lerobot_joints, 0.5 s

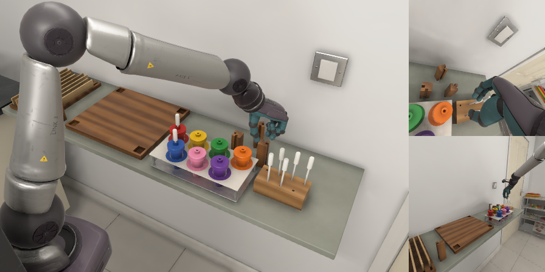R joints 31 23 -20 93 11 28 -5, 449 -406 176, -1 0 -100, 63 -77 -1, 25, tips 15 26 125, 23 67 125, 6 67 125, -10 40 66, -21 39 60. Torso joints 696. Base. Camera -289 -422 762, 76 18 -63, 23 -97 -1
{"j1.pos": 31.0, "j2.pos": 23.5, "j3.pos": -20.4, "j4.pos": 93.2, "j5.pos": 11.4, "j6.pos": 28.4, "j7.pos": -4.9, "grip.pos": 27, "thumb_x.pos": 15.0, "thumb_y.pos": 26.4, "thumb_z.pos": 124.8, "index_x.pos": 23.4, "index_y.pos": 66.8, "index_z.pos": 125.4, "middle_x.pos": 6.4, "middle_y.pos": 67.0, "middle_z.pos": 125.4, "ring_x.pos": -9.5, "ring_y.pos": 40.0, "ring_z.pos": 65.9, "little_x.pos": -21.2, "little_y.pos": 39.3, "little_z.pos": 59.7, "t1.pos": 696.1, "forward.pos": 0.0, "left.pos": 0.0, "turn_left.pos": 0.0}

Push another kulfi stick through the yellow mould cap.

{"j1.pos": 36.6, "j2.pos": 30.0, "j3.pos": -19.5, "j4.pos": 86.4, "j5.pos": 14.8, "j6.pos": 28.9, "j7.pos": -6.4, "grip.pos": 27, "thumb_x.pos": 15.1, "thumb_y.pos": 26.5, "thumb_z.pos": 124.8, "index_x.pos": 23.4, "index_y.pos": 66.7, "index_z.pos": 125.4, "middle_x.pos": 6.3, "middle_y.pos": 67.9, "middle_z.pos": 125.2, "ring_x.pos": -9.5, "ring_y.pos": 39.9, "ring_z.pos": 65.8, "little_x.pos": -20.7, "little_y.pos": 39.3, "little_z.pos": 59.1, "t1.pos": 696.1, "forward.pos": 0.1, "left.pos": 0.0, "turn_left.pos": 0.0}
